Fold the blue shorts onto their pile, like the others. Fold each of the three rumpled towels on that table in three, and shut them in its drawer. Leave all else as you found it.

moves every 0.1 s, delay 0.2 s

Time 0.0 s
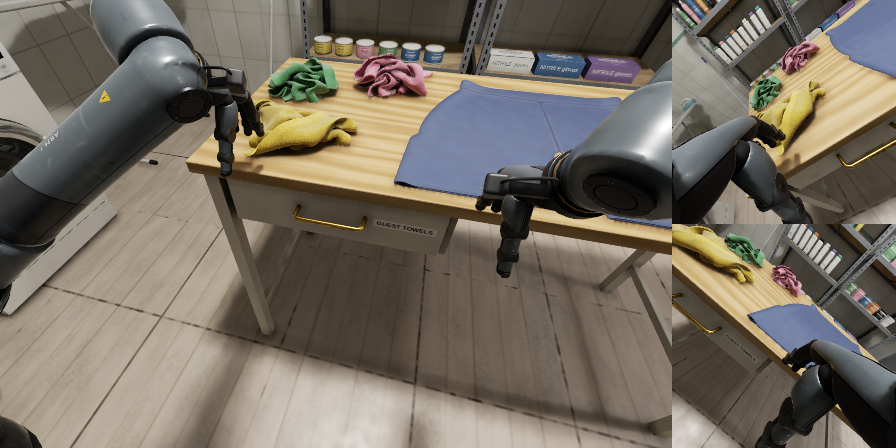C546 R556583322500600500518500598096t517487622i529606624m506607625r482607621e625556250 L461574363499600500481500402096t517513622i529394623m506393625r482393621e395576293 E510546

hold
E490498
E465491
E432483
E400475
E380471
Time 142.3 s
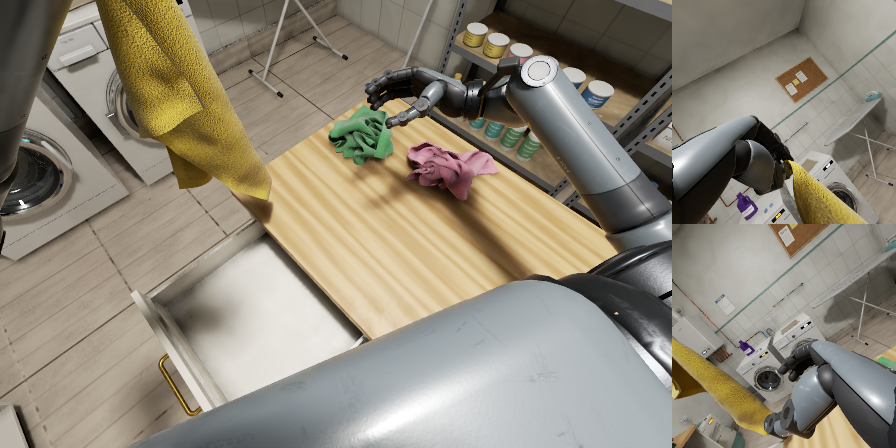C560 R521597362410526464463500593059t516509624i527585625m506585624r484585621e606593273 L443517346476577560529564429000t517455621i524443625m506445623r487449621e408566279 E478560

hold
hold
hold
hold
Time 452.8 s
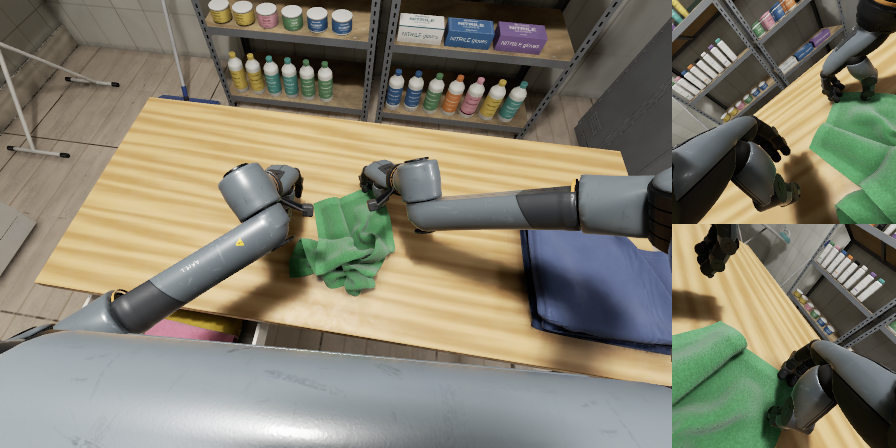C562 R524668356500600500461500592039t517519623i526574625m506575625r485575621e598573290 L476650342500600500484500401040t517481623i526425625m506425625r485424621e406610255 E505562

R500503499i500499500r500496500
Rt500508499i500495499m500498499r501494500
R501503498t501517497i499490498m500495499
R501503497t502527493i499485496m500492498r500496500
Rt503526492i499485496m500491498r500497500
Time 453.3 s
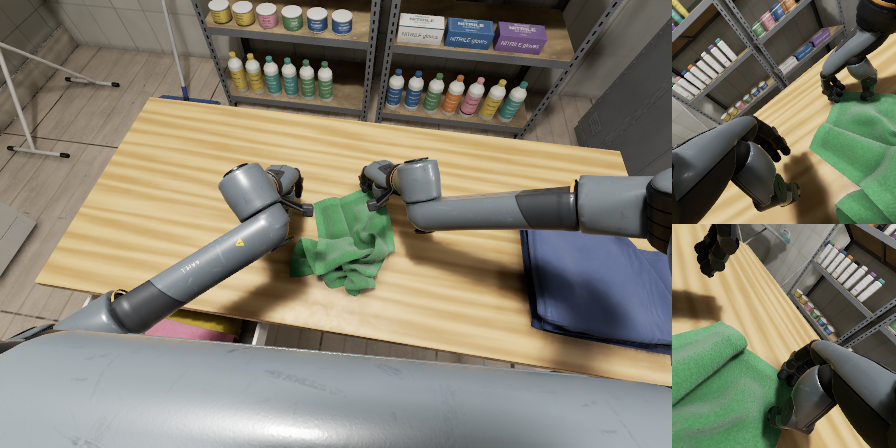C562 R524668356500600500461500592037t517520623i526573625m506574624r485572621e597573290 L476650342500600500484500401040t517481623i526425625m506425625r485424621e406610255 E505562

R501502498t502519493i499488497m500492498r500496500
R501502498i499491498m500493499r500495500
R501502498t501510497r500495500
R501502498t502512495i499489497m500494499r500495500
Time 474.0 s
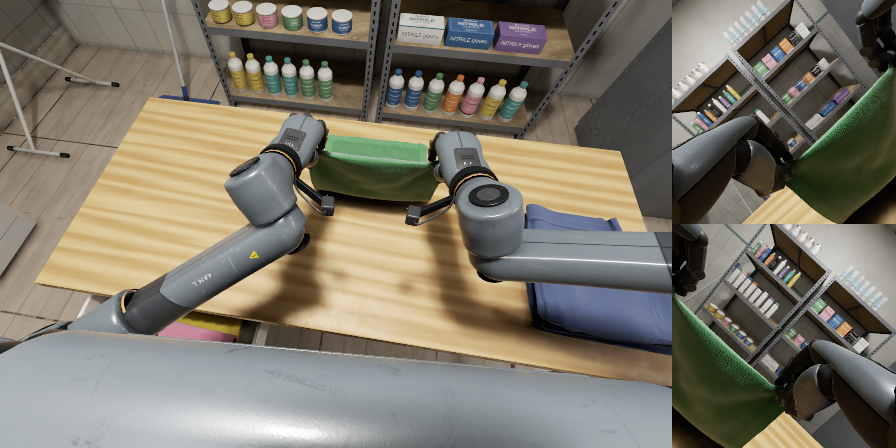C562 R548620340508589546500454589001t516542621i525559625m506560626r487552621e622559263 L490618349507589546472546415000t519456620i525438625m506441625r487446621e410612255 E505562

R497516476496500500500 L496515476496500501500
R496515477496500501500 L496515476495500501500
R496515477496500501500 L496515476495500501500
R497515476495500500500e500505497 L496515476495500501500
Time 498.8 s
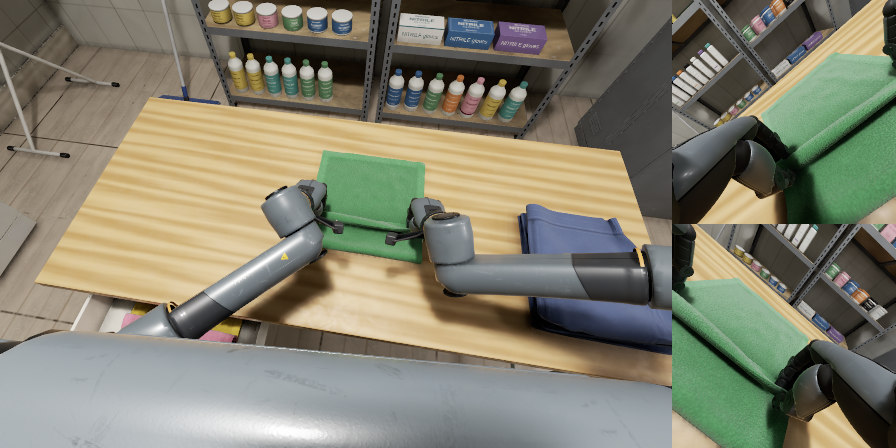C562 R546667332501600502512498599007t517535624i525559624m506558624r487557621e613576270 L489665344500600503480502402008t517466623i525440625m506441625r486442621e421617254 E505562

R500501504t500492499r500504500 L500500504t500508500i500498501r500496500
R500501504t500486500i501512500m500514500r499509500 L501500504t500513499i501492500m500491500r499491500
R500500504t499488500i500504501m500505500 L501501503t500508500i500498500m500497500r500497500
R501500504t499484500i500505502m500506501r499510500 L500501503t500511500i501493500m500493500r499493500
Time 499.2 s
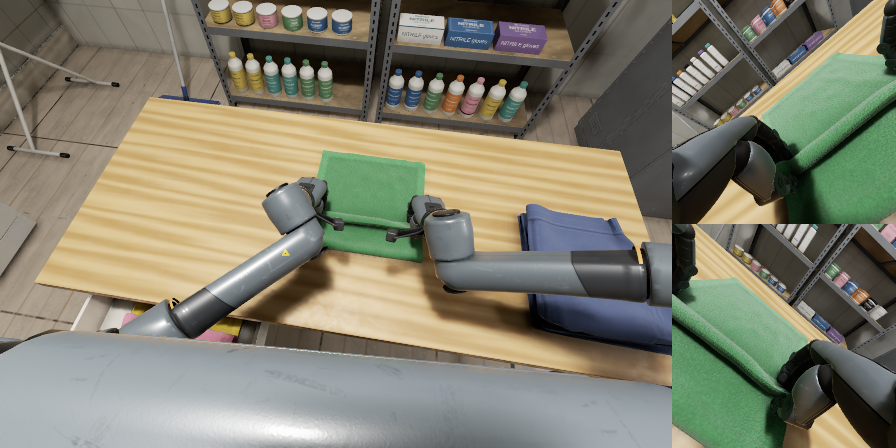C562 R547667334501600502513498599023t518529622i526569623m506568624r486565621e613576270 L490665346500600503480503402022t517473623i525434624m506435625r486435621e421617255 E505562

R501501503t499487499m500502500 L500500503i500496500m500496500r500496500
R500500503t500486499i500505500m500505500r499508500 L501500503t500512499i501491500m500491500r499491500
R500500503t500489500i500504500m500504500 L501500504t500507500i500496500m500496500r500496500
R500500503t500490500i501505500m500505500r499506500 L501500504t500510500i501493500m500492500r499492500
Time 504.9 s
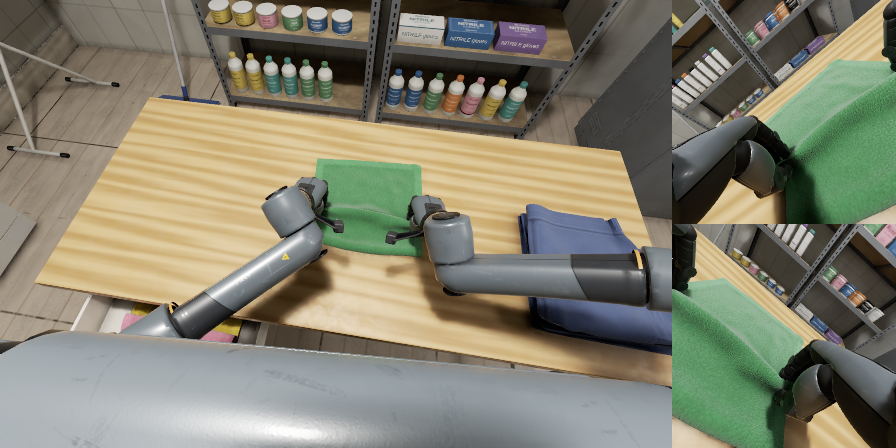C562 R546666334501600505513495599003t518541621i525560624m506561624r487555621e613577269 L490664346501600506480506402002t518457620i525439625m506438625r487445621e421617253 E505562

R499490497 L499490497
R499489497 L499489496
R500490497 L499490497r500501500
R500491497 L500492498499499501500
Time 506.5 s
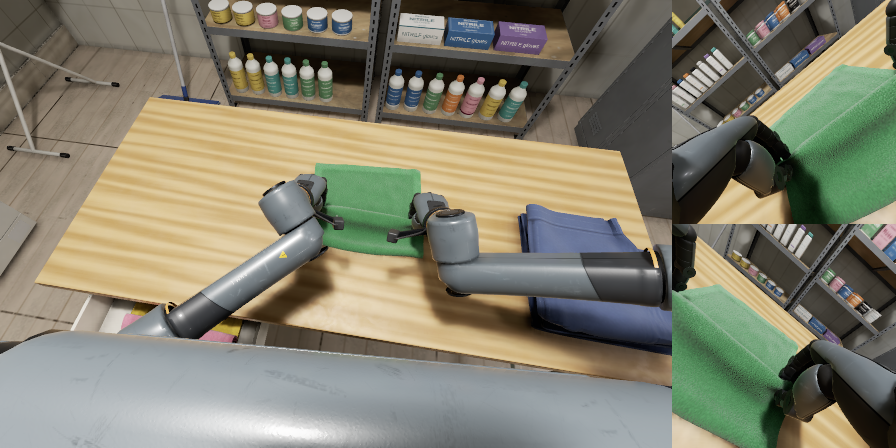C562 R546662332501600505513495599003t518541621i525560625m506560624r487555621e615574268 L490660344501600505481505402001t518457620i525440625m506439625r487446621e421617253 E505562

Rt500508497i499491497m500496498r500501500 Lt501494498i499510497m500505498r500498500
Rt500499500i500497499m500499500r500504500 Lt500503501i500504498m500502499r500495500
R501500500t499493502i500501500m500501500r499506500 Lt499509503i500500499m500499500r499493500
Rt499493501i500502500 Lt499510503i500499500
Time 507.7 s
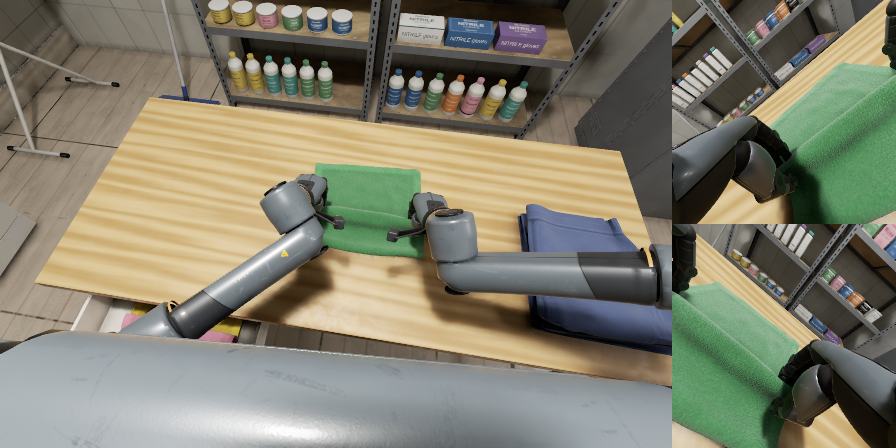C562 R546663333501600505513495599018t517529624i525564625m506564625r486564621e615575269 L490661346501600505481505402019t517471624i525436625m506436624r486436621e421617253 E505562

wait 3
Rt500499500i500502500m500501500r500502500 Lt500502500i500498500m500498500r500498500
Rt500497500i500503500m500503500r500503500 Lt500503500i500497500m500497500r500497500
Lm500497500
hold
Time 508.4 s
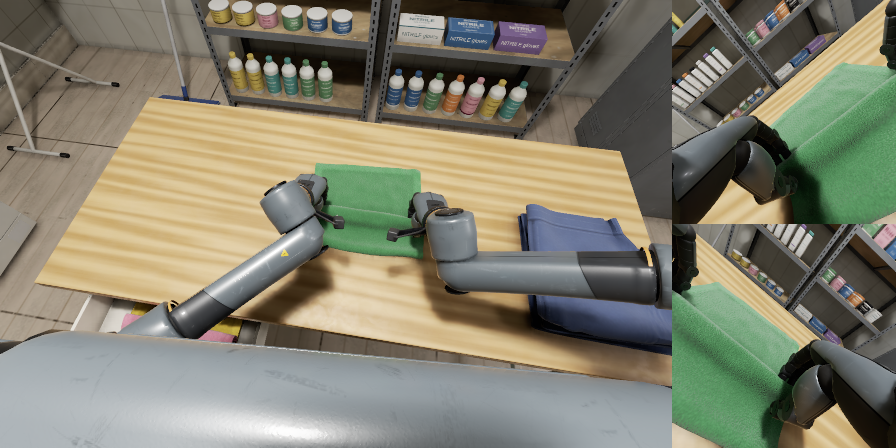C562 R546663333501600505513495599024t517526624i525567625m506567625r486567621e614575269 L490661346501600505481505402024t516473624i525433625m506433624r486433621e421617254 E505562

hold
hold
Rt500499500i500501500m500501500r500501500 Lt500502500i500498500m500498500r500498500
Rt500497500i500503500m500503500r500503500 Lt500503500i500497500m500497500r500497500
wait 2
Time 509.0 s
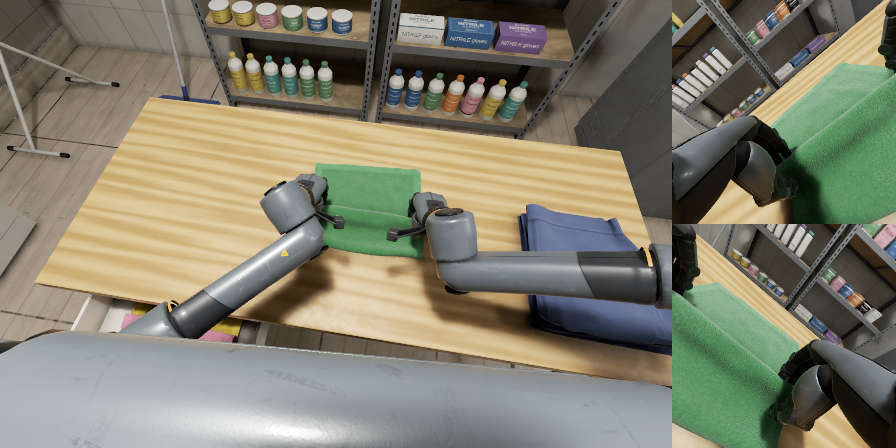C562 R546663333501600505513495599030t516524624i526570625m506570625r485570621e614575269 L490661346501600505481505402029t516476624i526430625m506430625r485430621e421617254 E505562

hold
hold
R500498500t500499500i500501500m500501500r500501500 L500498500t500502500i500499500m500499500r500499500
R500492499 L500492499
R499486499499501500500r500501500 L500486498499499500500i500499500m500499500r500499500
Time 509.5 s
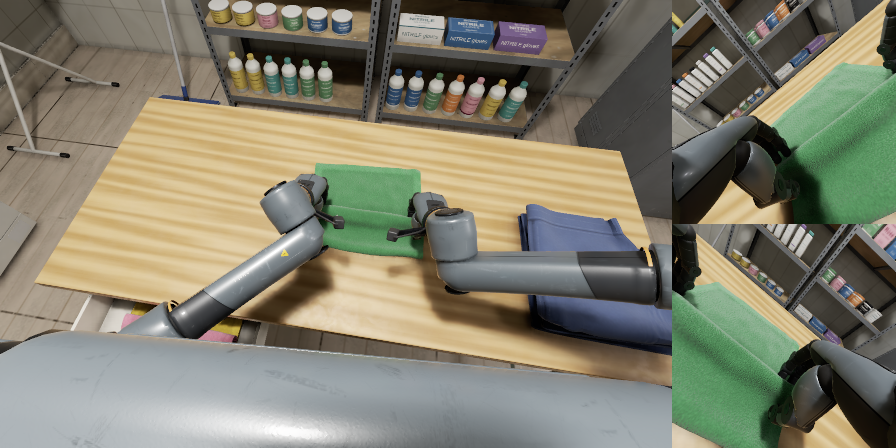C562 R546663333501600505513495599035t516521624i526573625m506573625r485573621e614575269 L490661345501600505481505402035t516479624i526428625m506427625r485427621e421617254 E505562

R499485497499502500500 L499485496i500499500r500499500
R499487495499502500500 L499487494499499500500
R499493492499501500500 L498493490499499500500
R498498489499501500500 L498498486499499500500e495499492
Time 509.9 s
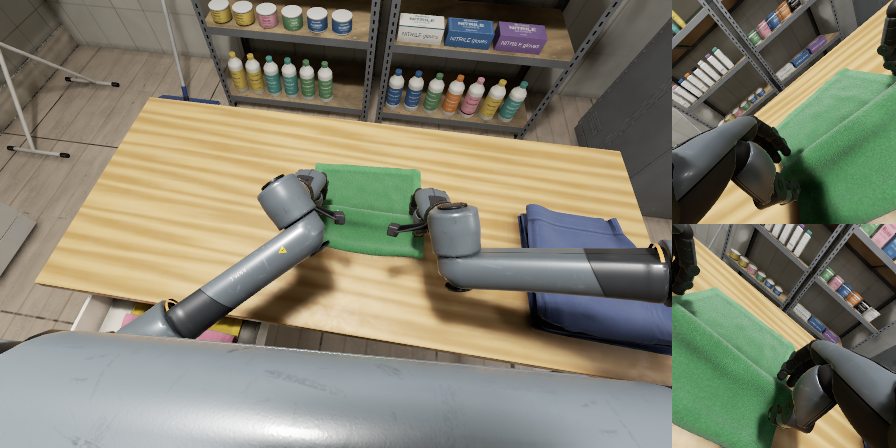C562 R546658332501600504514496599037t516520624i526573625m506574625r485574621e616573269 L490655344501600504482504402037t516480624i526426625m506426625r485426621e421617254 E505562

R497501486499501500500 L498501483499499500500e494499490
R496502485e501500499 L497502483499499501500
R497502488499500500500 L498502486
R498502492 L499502489
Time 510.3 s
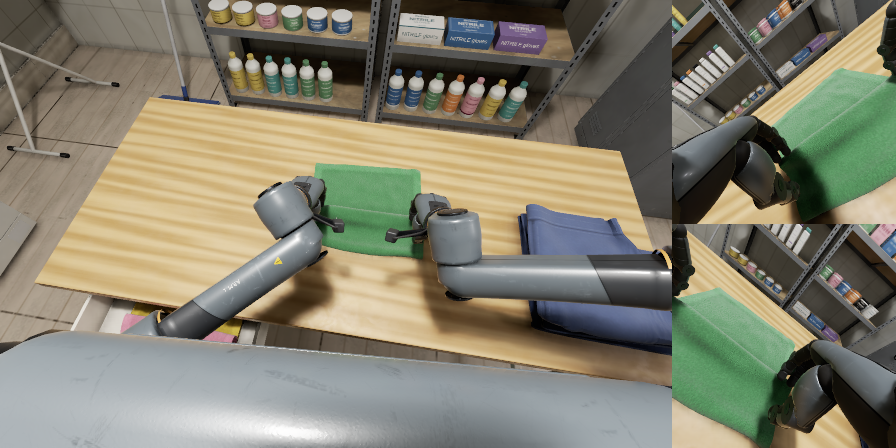C562 R545657327500600502516498599037t516520624i526573625m506574625r485574621e616573267 L489654338501600503484503401038t516480624i526426625m506426625r485426621e419617250 E505562

R499502496
R500501498
hold
hold
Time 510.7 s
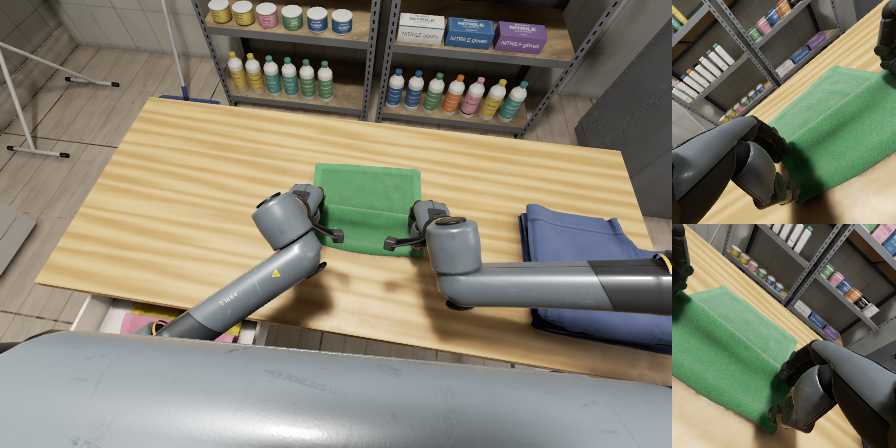C562 R544657324501600502516498599037t516520624i526573625m506574625r485574621e617573267 L488655334500600502484502401038t516480624i526426625m506426625r485426621e418617247 E505562

R500501500 L500502500
R500504500 L499505500
R500507500 L499507501
R501509500500499500500 L499509502499501499500
R502511499 L500511502
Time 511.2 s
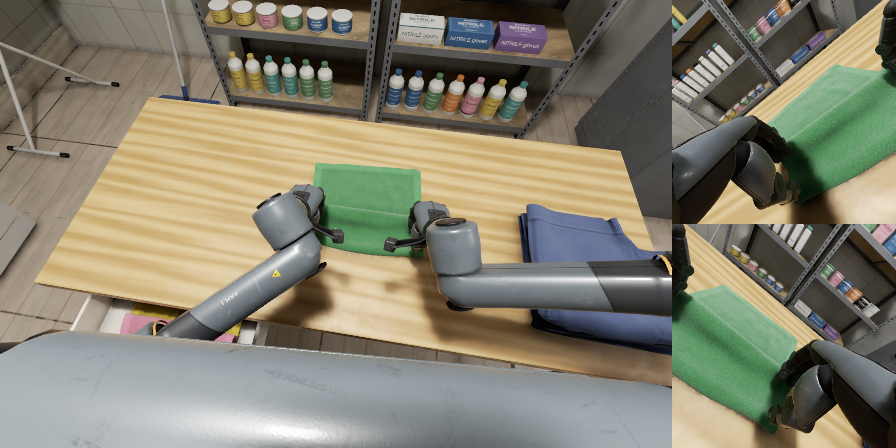C562 R544658324501600501516498599037t516520624i526573625m506574625r485574621e617573267 L488656334500600502484502401038t516480624i526426625m506426625r485426621e418617246 E505562

R502512499500499500500 L500512502500501500500
R501511499 L500512501
R501510499500499500500 L499510501500501500500
R501507499 L500508501
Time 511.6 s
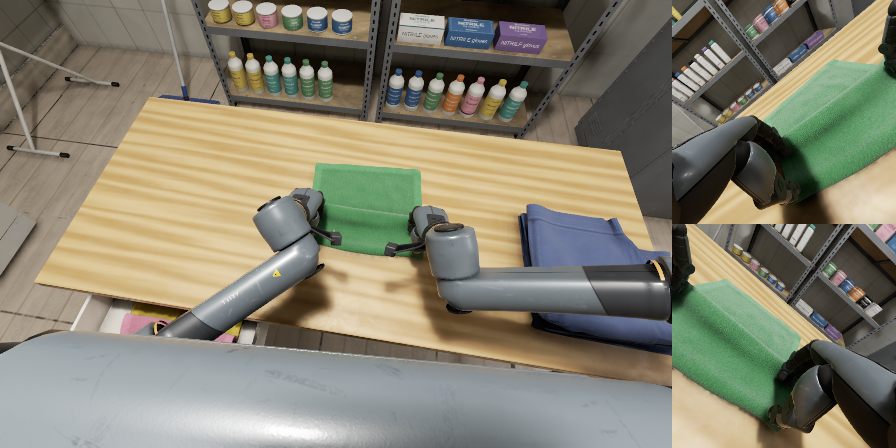C562 R545663324501600501514499599037t516520624i526573625m506574625r485574621e616575266 L488661335501600501482501402038t516480624i526426625m506426625r485426621e418617246 E505562

R500505500500499500500 L500505501500501500500
R500503500
L500501500
Rt501499500
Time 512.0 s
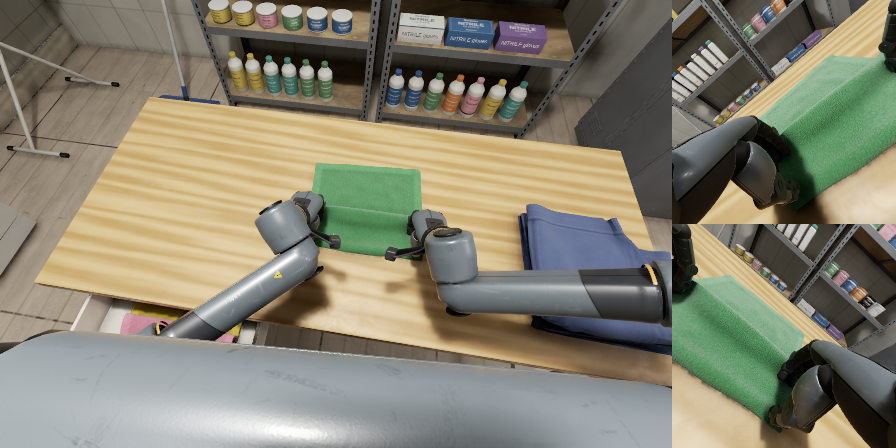C562 R545666324500600501513498599037t516520624i526573625m506574625r485574621e615577266 L488664336501600501481501402038t516480624i526426625m506426625r485426621e418617247 E505562

hold
Rm500501500
R500501500i500501499 L500501500
R500502500 L500502500m500499500
R500502500 L499503500
R500502500
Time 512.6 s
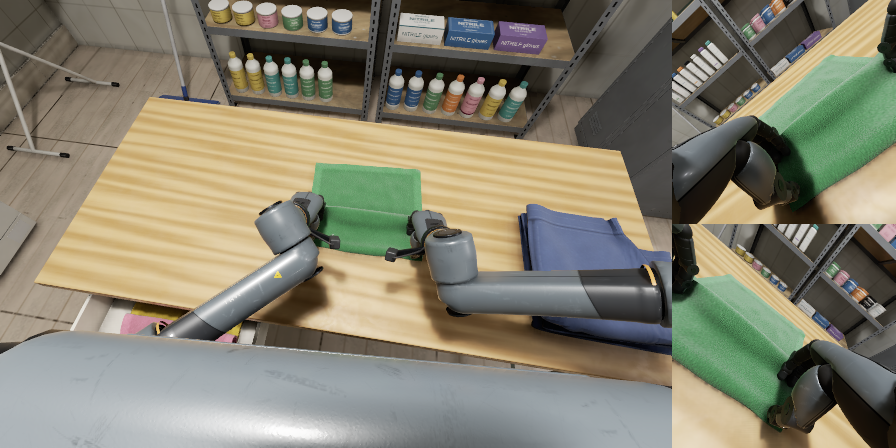C562 R545666324500600502513498599038t517520624i526574625m506574625r485574621e615577266 L488665336501600501481501402038t516480624i526426625m506426625r485426621e418617247 E505562

Rt500499499 L500503500
R500502500t500501500i500499501m500498500r500498500 Lt501498500i500503500m500502500r500502500
Rt500503500m500499500r500495500 Lt501495499m500501500r501506500
R500503499t501511498i500496499m500497499 L499503499t501489498i500505499m500502500
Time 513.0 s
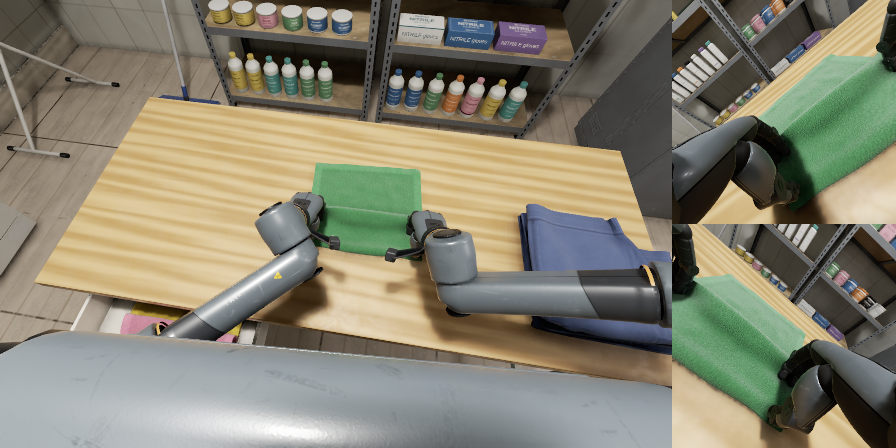C562 R545666324501600502513498599038t517520623i526574624m506574625r485574621e615577266 L488665336501600502481502402038t516480624i526426625m506426624r485426621e418617247 E505562

Rt502521495i499490498m500494499 Lt502482496i499509498m500504499r500505500
R500502498t503529491i499485496m500491498r500498500 L499503498t502476493i499513496m500507498
R500502498i499486497m500492498r500498500 Lt502477492i499514496m500508498r500502500
R500502498t501515494i499489497m500493498r500496500 L500502498t502483494i499511497m500507499r500503500
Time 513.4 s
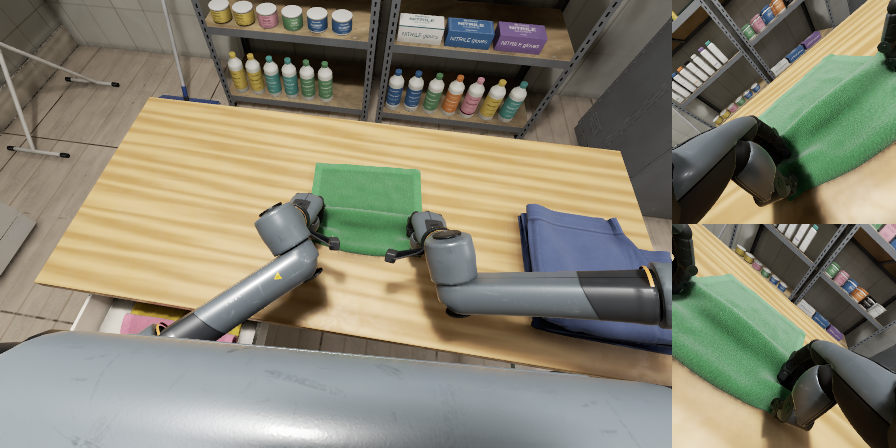C562 R545667324501600502513498599019t518533621i526569623m506570624r485569621e615577266 L488665336501600502481502402020t518468621i525433624m506429624r486432621e418617246 E505562

R500502498t501511496m500493499r500495500 L499503498i499511497m500506499r500503500
Rt501512496i499490498 L499503498t502487495i499512497m500506499r500503500
R500502498i499489497m500493499r500497500 L499503498t502485494i499513497m500507499r500503500
Rt501514495i499488497m500492499r500497500 L499504497r500503500
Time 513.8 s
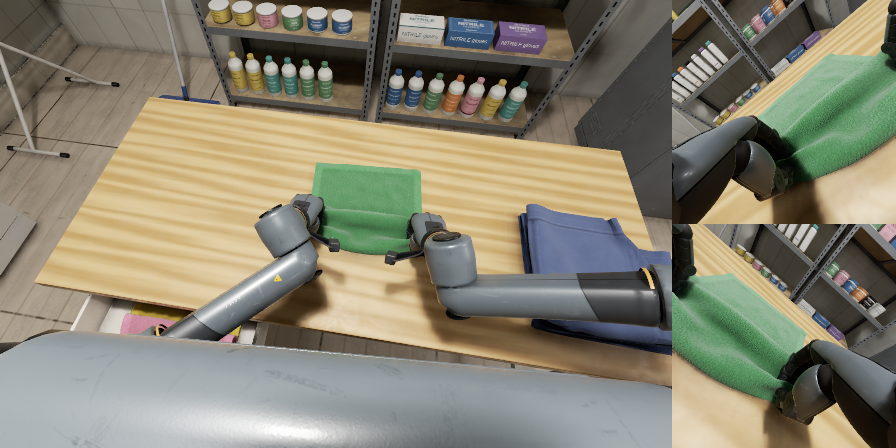C562 R545667323501600502513498599005t519543619i525563623m506565623r486565621e615578265 L488666335501600502481502402007t518459619i525436623m506434623r486435621e418617246 E505562

R500503498t501515494i499487496m500492498r500497500 L499504497t502484493i499514496m500508498r500503500
R500503498i499486496m500492498r500497500 L499504497t502483493i499515496r500503500
R500503497t501516493m500491498r500497500 L499504497m500508498
R500503497m500491497 L499504497t502482492i499515495m500508498r500502500
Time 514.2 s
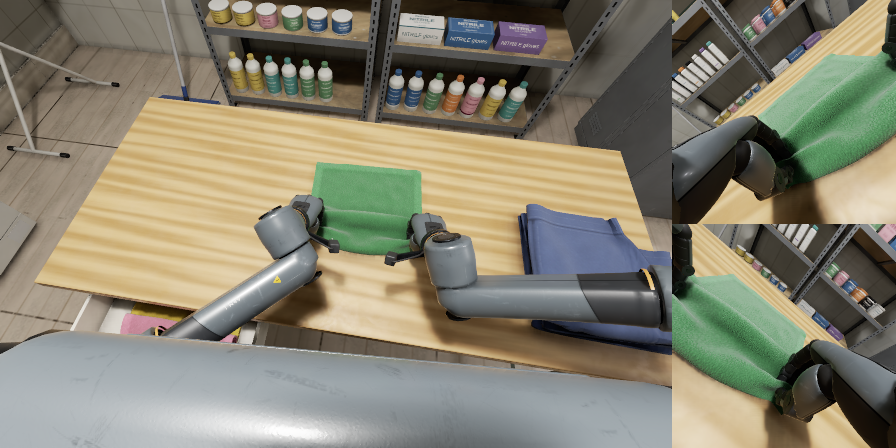C562 R545667323501600502513498599003t519544620i525563624m506563624r486561621e615578265 L488666335501600502481502402006t518459620i525437624m506436624r486439621e418617245 E505562

R500503497t501517492i499485495m500491497r500498500 L499504497t502481492i499516495m500509498r500502500
R500503497m500491497r500498500 L499505497i499516494m500509497r500502500
Lr500502500
Ri499485495 L499504498t502480491i499516494m500509497r500502500
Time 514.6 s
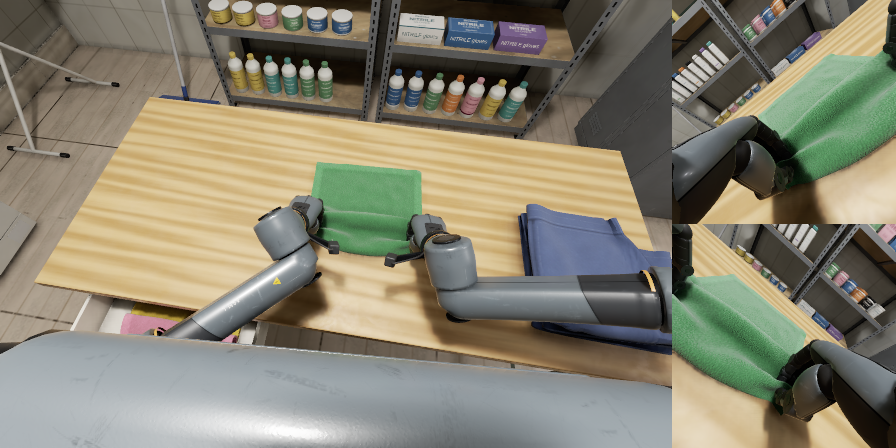C562 R545667322501600502513498599003t519543620i525563624m506562624r486559621e616578265 L488665334501600502481502402006t518459621i525438624m506437624r486441621e418617245 E505562

R500503499i499484495m500491497
Rt501518492
R500502499r500499500 Li499517494
Rt502519491i499484494m500490496 Lt502479491
hold
Rr500499500 Lm500510497
Lm500510496r500501500
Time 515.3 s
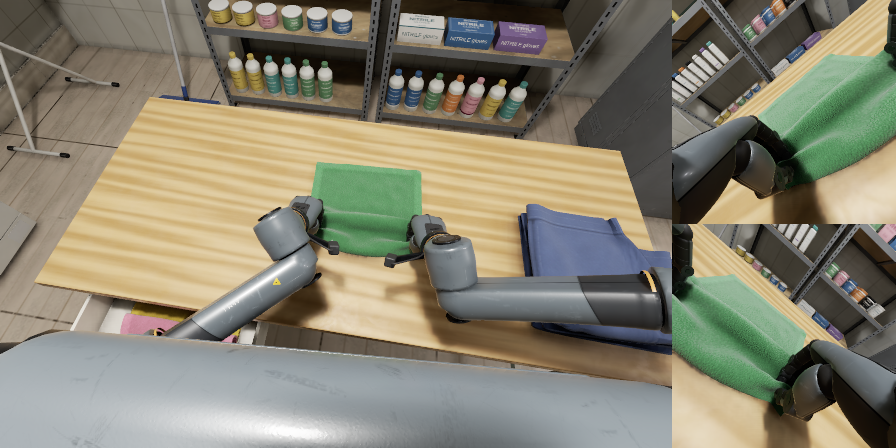C562 R545667322501600502513498599002t519543621i525562624m506562625r487557621e616578265 L487665334501600502481502402005t518459621i525438624m506437624r487443621e418617245 E505562

Lt502479490
Li499518493
R500499500 L499500499499501500500
R500494500500501500500 L499495499500502500500m500510496
R501486501501501500500 L500488500501503500500
R501480502502501500500 L501481501501503500500
R501477504503501500500 L501477503502503500500
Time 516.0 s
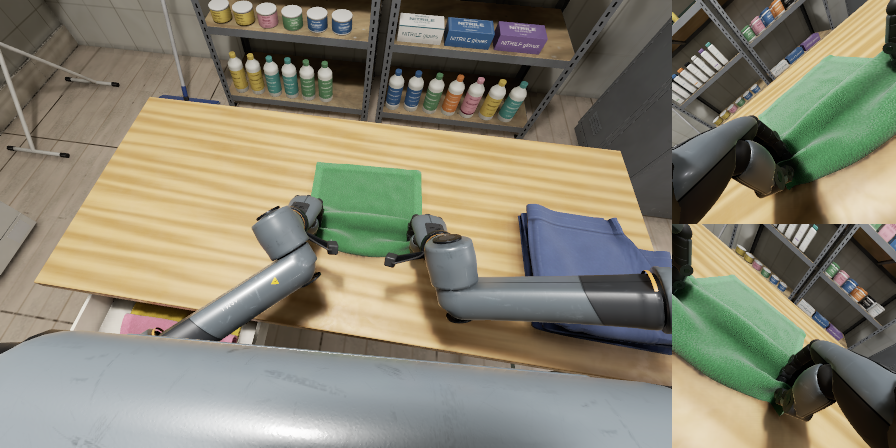C562 R545666321501600502513498599002t519543621i525562624m506561624r487556621e616577264 L487664334501600502480502402004t518459621i525438625m506437625r487444621e417617244 E505562

R501475506503501500500 L501475504503503500500
R501475509503500500500e504485503 L501475507503502500500
R502475512503499499500 L501475511503500500500
R502475515503499499500 L502476514503499500500
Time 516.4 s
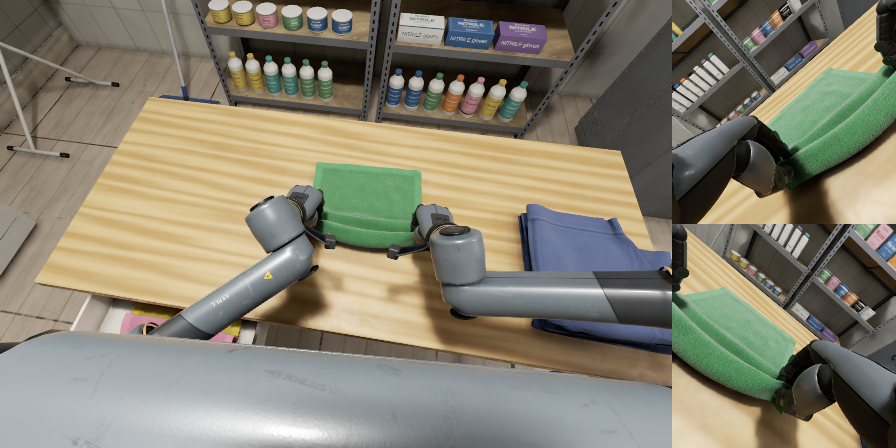C562 R545656323501600506515494599002t519543621i525562624m506561624r487556621e618573264 L488655335501600505475505403004t518459621i525438625m506438625r487444621e415616246 E505562

R503477517503499499500 L503476516503500499500
R503478520504499499500 L503477518504500499500
R503479521504500500500 L503480520504499499500
R503481522504500500500 L503482521504499499500
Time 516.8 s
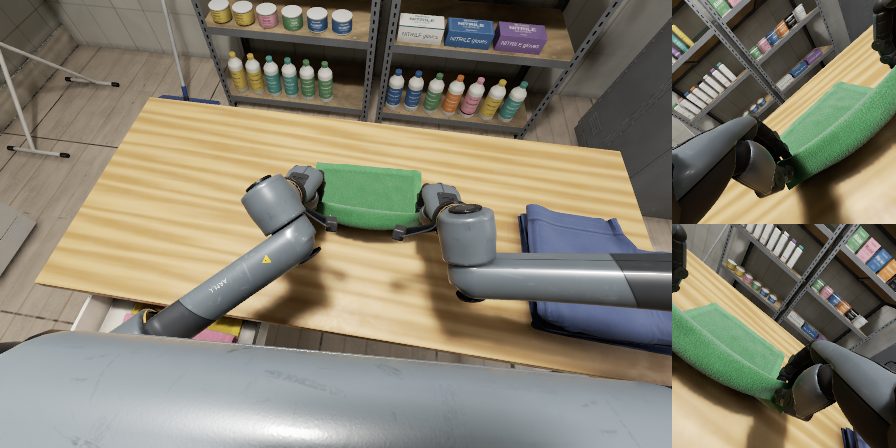C562 R547646329502599510513490599002t519543620i525562624m506561624r487556621e619568265 L489644340502600510476510404004t518459621i525438625m506438625r487444621e416616251 E505562

R503484522503499499500 L503484521503499500500
R503487522503499499500e498492507 L503488520503499500500e503497518
R504490522503499500500e498494507 L503490521503500499500e503497517
R503492523503499500500e497496507 L503492522503500499500e505498516
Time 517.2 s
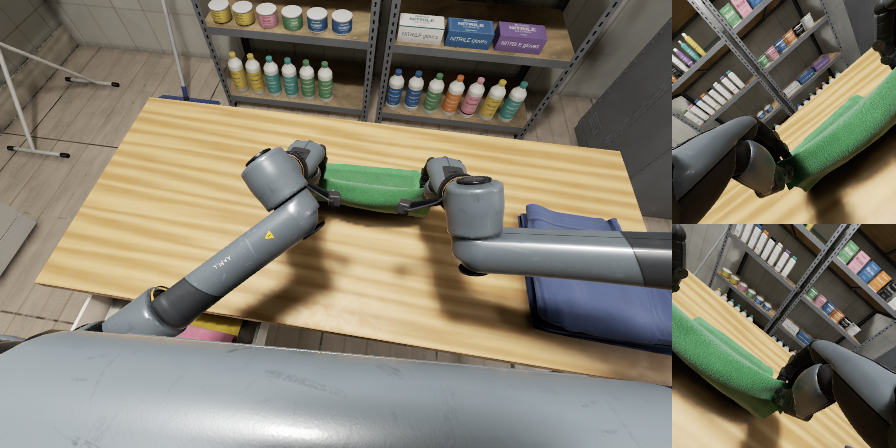C562 R548638338502599515513485598002t519543620i525562625m506561624r487556621e619564267 L490637348503599514477515404004t518458621i525438625m506438625r487444621e419616258 E505562

R504493524503500499500 L503493524503500499500
R504493526503500499500 L503494525503500500500
R504494527503500500500 L504494525503499500500
R504495527503500500500 L504495526503499499500
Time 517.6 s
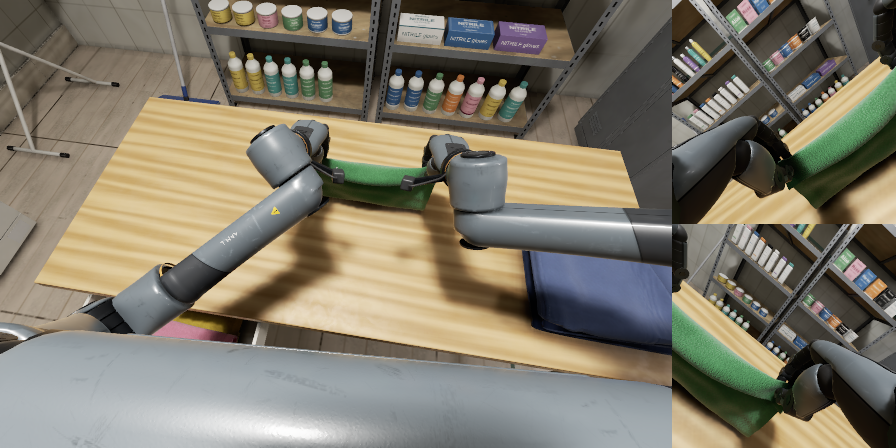C562 R550633349503598519512480597002t519544620i525562625m506561624r487556621e618562270 L492632359503598519478519404004t518458621i525438625m506437625r487444621e421614266 E505562

R505494527503499499500 L504495527503500499500
R505494527503499499500e494498510 L504495527503500500500
R504495528503500500500e493498511 L504495527503500500500
R504495527503500500500 L504495527503500499500
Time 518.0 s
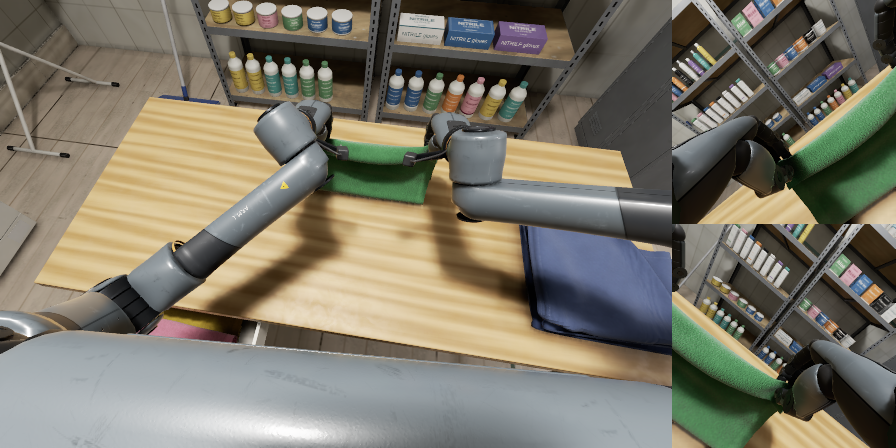C562 R552631362504597523511477597002t519544620i525562625m506561624r487556621e616562274 L493630371504597522478523405004t518458621i525438625m506437625r487444621e425613273 E505562

R504494527503499500500 L504494527503500499500
R505494528503500499500 L504494528504500499500
R505494529504500499500 L504495529504500500500
R504494529504500500500 L504495529504500500500
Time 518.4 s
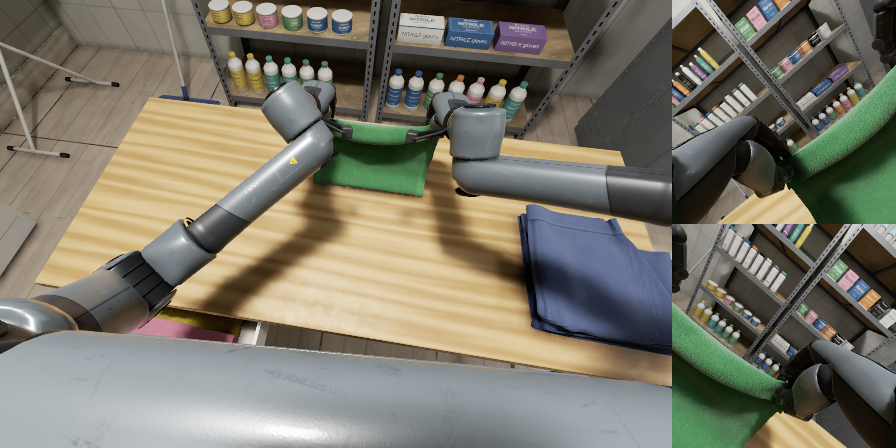C562 R554629374504596527510473596002t519544620i525562625m506561624r487556621e613562278 L496628383504596526479526406004t518458621i525438625m506437625r487444621e430610281 E505562

R504494527503500500500e491499511 L504494527504500499500
R503492520503500500500 L503492520504500499500
R502488514504500499500 L502489514503500499500
R501484510504500499500 L502484510503500499500
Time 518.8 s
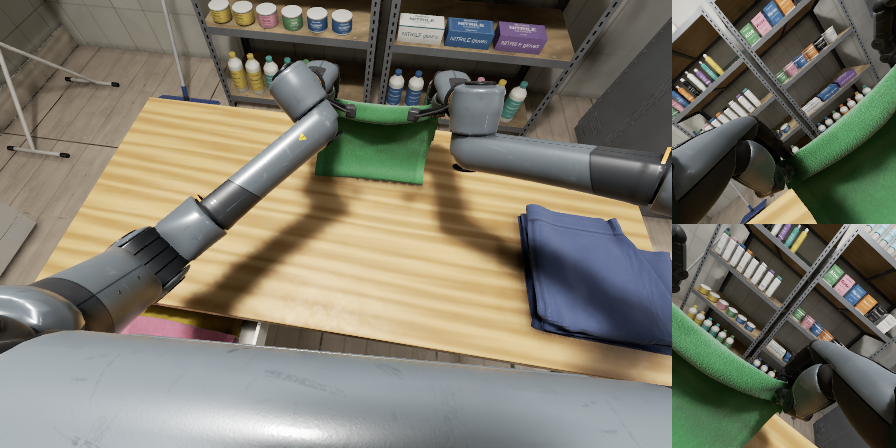C562 R556626386504595531510469594002t519544620i525562625m506561624r487556621e609563283 L497625396505595531479531407004t518458621i525438625m506437625r487444621e434606288 E505562

R502480508503500500500 L502480508503500500500m500510496
R502475507503500500500 L501475507503500500500e499492510
R501472506503500499500 L501472506503500499500e498491510
R500471504 L500471505503500499500
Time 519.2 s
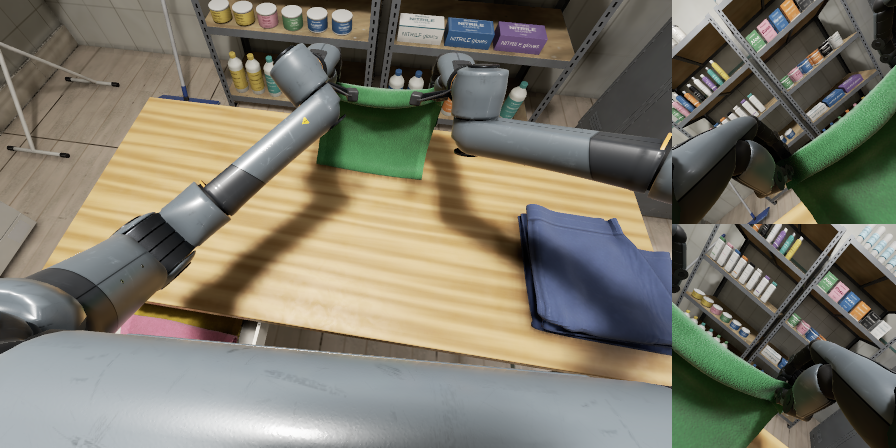C562 R557620392505593536510464593001t519544620i525562625m506561624r487556621e608562285 L498619401506593535479535409004t518458621i525438625m506437625r487444621e436603292 E505562

R500473502502500500500 L499473503
R500479500502500500500 L500478501502500500500
R501484500 L500485500
R500491500 L500492500
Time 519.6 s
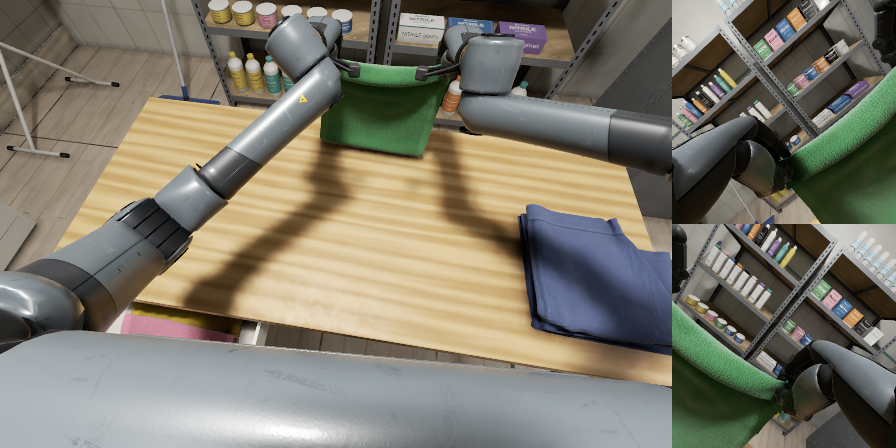C562 R557608394506592539509461592001t519544620i525562625m506561624r487556621e609557284 L499607403506592538480539410004t518458621i525438625m506437625r487444621e436600296 E505562

Re500496501
hold
hold
hold
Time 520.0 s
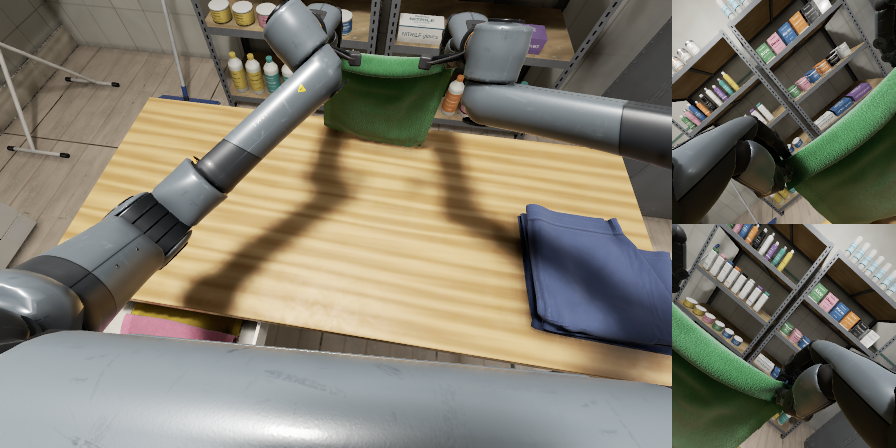C562 R557604394506592540509460591001t519544620i525562625m506561625r487556621e610555284 L499603404506592539480540411004t518458621i525438625m506437625r487444621e436599297 E505562

hold
hold
hold
hold
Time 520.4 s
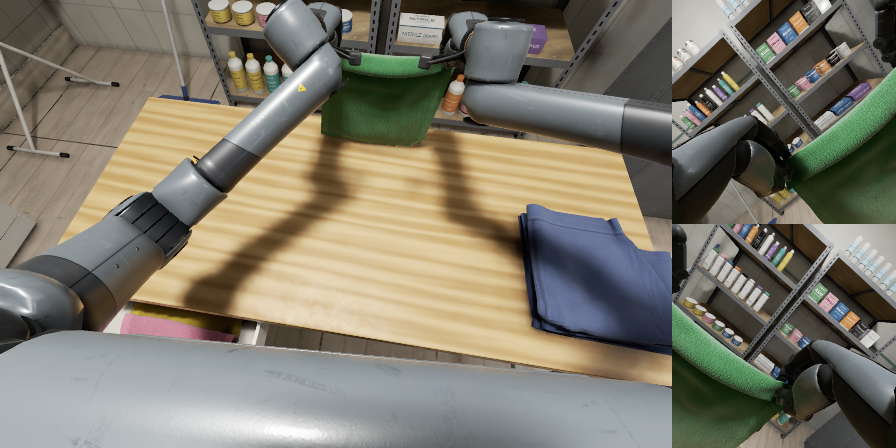C562 R557603394506592540509460591001t519544620i525562625m506561625r487556621e610554284 L499602404506592539480540411004t518458621i525438625m506437625r487444621e436599297 E505562

hold
hold
hold
hold
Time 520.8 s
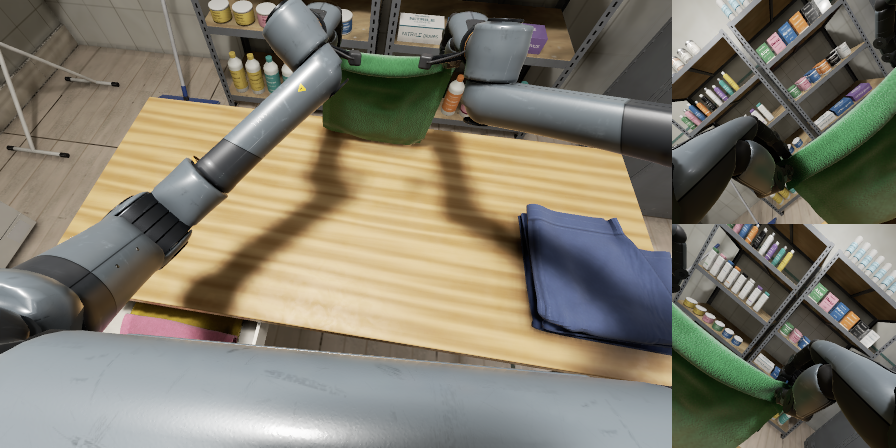C562 R557603394506592540509460591001t519544620i525562625m506561625r487556621e610554284 L499602404506592539480540411004t518458621i525438625m506437625r487444621e436599297 E505562

R499502497 L500502497
R499505493 L499504493
R499508489499500500500 L498507489499500500500
R498510486 L498509486
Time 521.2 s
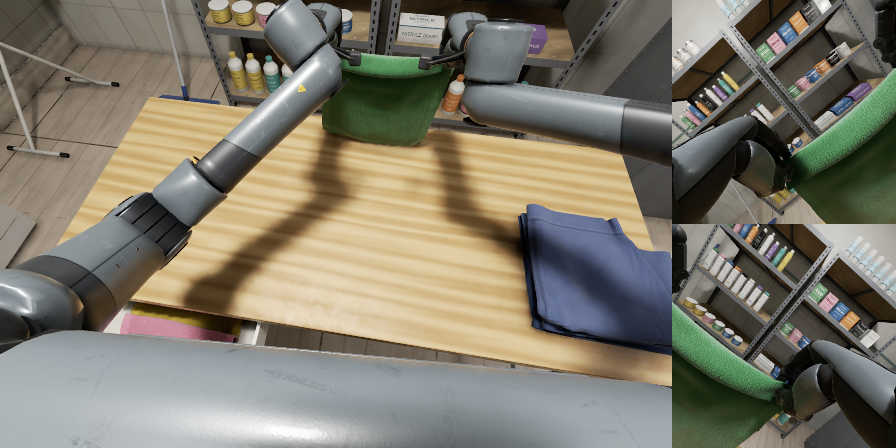C562 R557604394506592540509460591001t519544620i525562625m506561625r487556621e610554284 L499603403506592539480540411004t518458621i525438625m506437625r487444621e436599296 E505562

R498513483499501500500 L498512483499500500500
R497515481498500500500 L497514481498500500500
R496515480498500500500 L497514480498500500500
R497515480498500500500e504502494 L497514480498500500500
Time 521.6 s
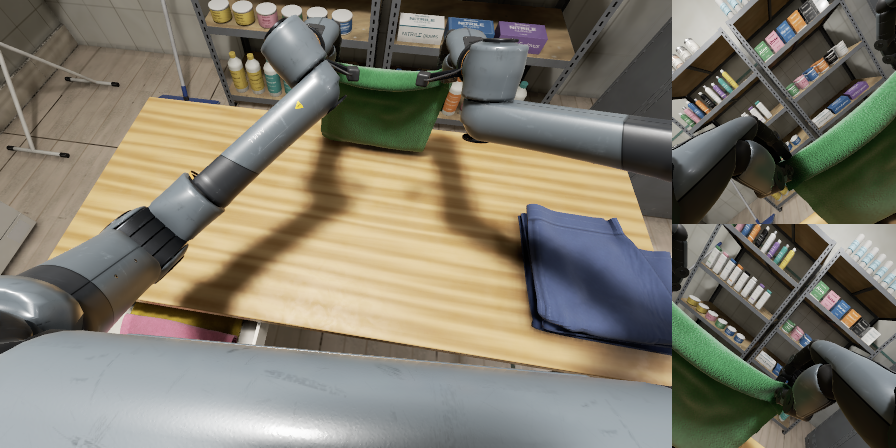C562 R556608388506592538510461592001t519544620i525562625m506561625r487556621e611556282 L498607397506592538480539410004t518458621i525438625m506437625r487444621e433602292 E505562

R497516480498500500500e504501494 L497515480498500501500
R497515481498500500500 L497515481498500501500
R497516481498500500500 L497516480498500500500
R497516480498500501500 L497516480498500500500
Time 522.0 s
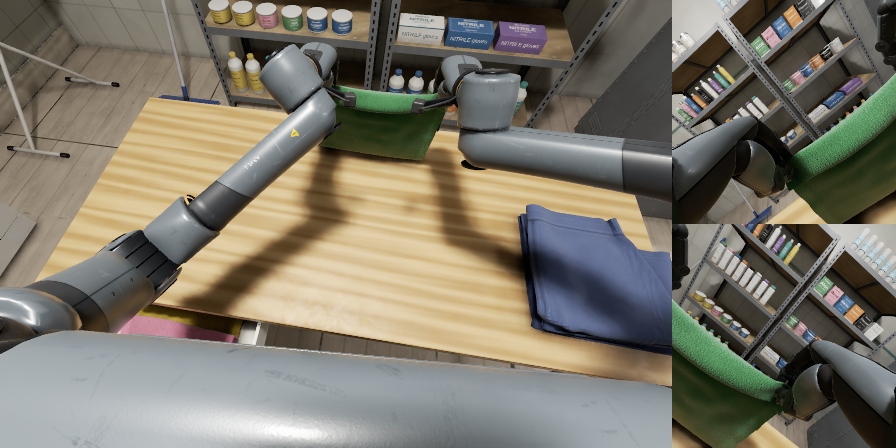C562 R555616379506593536510464593001t519544620i525562625m506561624r487556621e613558279 L496614389506593535480536409004t518458621i525438625m506437625r487444621e431607285 E505562

R497515480498500501500 L497516480e491507486
R497515480498500500500 L497515480498500500500
R497515480498500500500 L496515480498500500500
R497515481 L497515480498500501500
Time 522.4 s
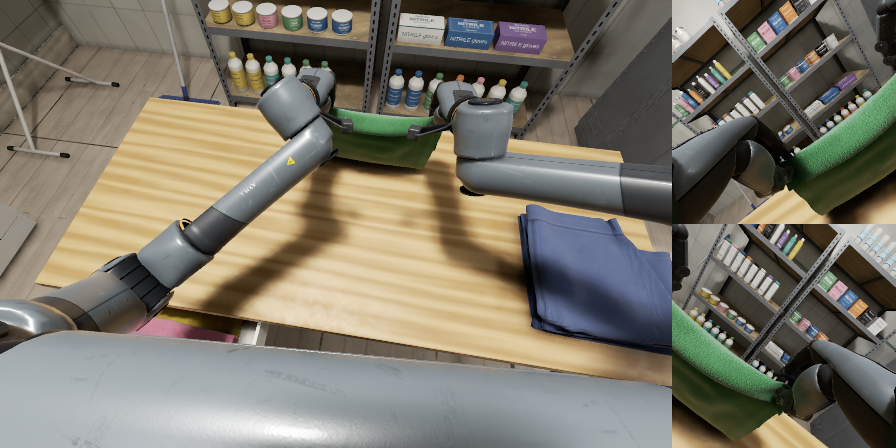C562 R553622371505594533510467594002t519544620i525562625m506561624r487556621e615560276 L495621380505594533480534408004t518458621i525438625m506437625r487444621e427610278 E505562

R496515481498500500500e502504495 L497515480498500501500
R497515480497500500500e502502496 L497515480497500500500
R497516480497500501500e502504495 L497515480497500500500
R497516480498500501500e502506494 L497515480497501501500
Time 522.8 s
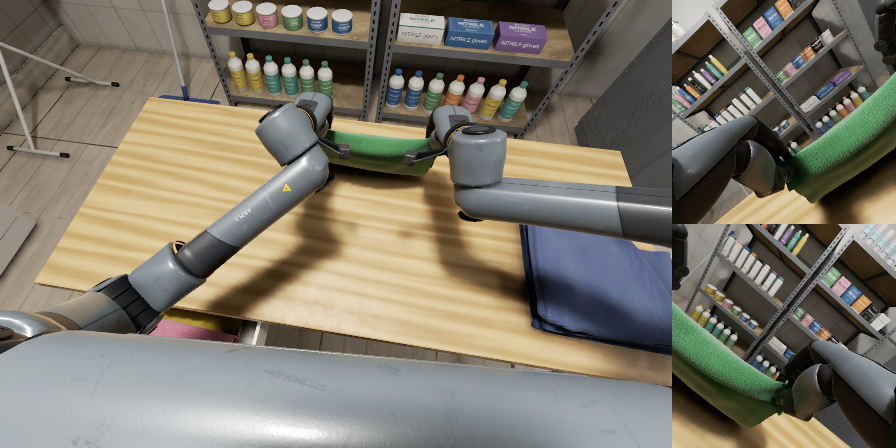C562 R552629362505595530510469595002t519544620i525562625m506561624r487556621e616563273 L493628371504595530480531407004t518458621i525438625m506437625r487444621e424613271 E505562

R497515480498500500500 L497514480
R497515480497500500500 L497515480498500500500
R496514481497500500500i499483494 L497515480497500500500
R496515480497500501500 L497515480497500501500
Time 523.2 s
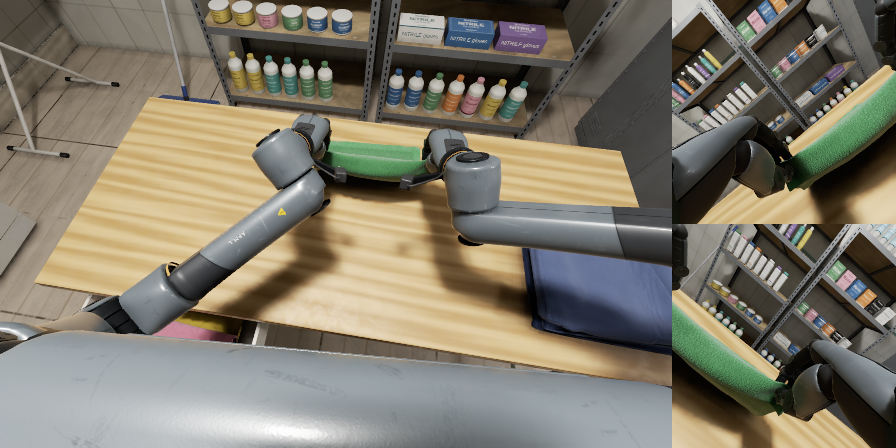C562 R550635354504596527510472596002t519544620i525562625m506561624r487556621e617565270 L492633364504596527479527406004t518458621i525438625m506438625r487444621e422615264 E505562

R497515480 L497515480497500501500
R498515480498500500500t502519491 L497515480497500500500r500501500
R497515480497500500500e500504497 L497514480497500500500
R496515481497500501500 L497515480497500500500
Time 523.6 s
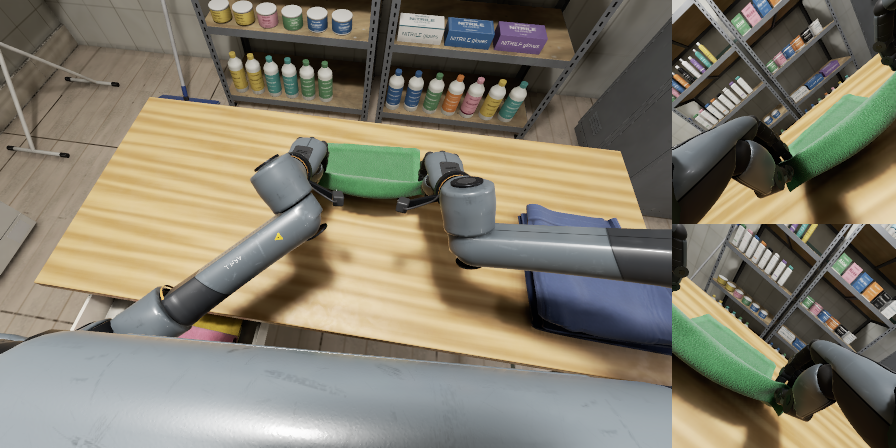C562 R549642344504597523511477597002t519543620i525562625m506561624r487556621e618568268 L491641354503597523479523405004t518458621i525438625m506438625r487444621e420616257 E505562

R496515481497500501500 L497515480497500501500
R497516481496500500500 L497515481497500501500
R498514483496500500500 L497514483497500500500t503479490e494498490
R498512485497500500500t502520491 L498512485497500500500
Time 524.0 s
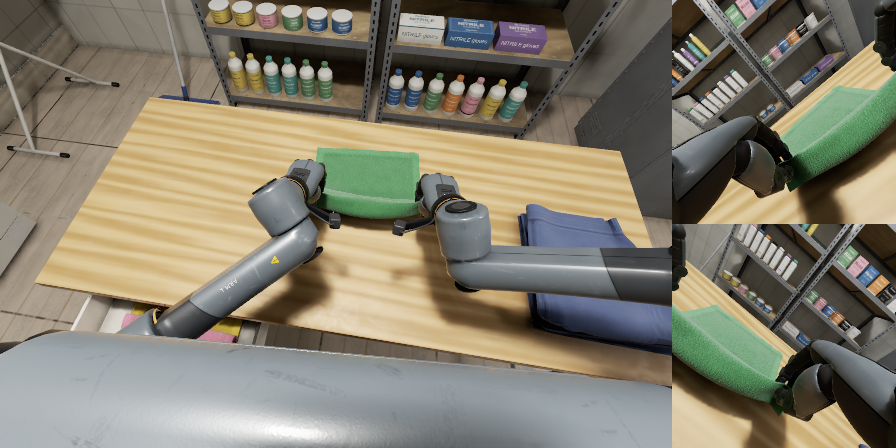C562 R547649336503598519511481598002t519543621i525562625m506561624r487556621e618571266 L489648345503598519479519404004t518458621i525438625m506438625r487445621e418617249 E505562

R498509489498500500500r500499500 L498509489497501500500
R499506493 L499506492
R500503496m500490496 L499503496499500501500
Ri499483493
